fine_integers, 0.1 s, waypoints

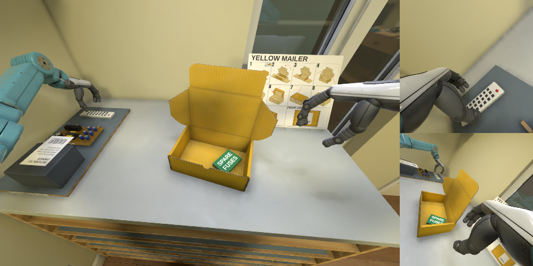R 467 -161 1096, -3 25 -97, 75 65 14, 48, tips 15 15 124, 21 78 125, 4 78 125. L 606 621 957, 0 0 -100, -99 -14 0, 59, tips 15 -10 125, 21 -86 126, 4 -83 125. Base. Head 14 43. Camera 170 21 1314, 71 18 -68, 25 -97 0
46725,-16060,109635,-12214,-27307,-3227,4772,1487,1518,12407,2119,7808,12511,424,7773,12505,60619,62138,95686,23743,-20520,-15,5936,1517,-1016,12453,2099,-8572,12571,401,-8332,12535,0,0,0,2514,7484

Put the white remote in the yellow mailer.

46766,-16026,109688,-12201,-27367,-3275,4692,1472,1508,12404,2115,7815,12507,419,7840,12474,60687,62193,94737,23734,-20519,-18,5920,1536,-996,12421,2101,-8386,12569,401,-8379,12546,-31,-3,1,2616,7447
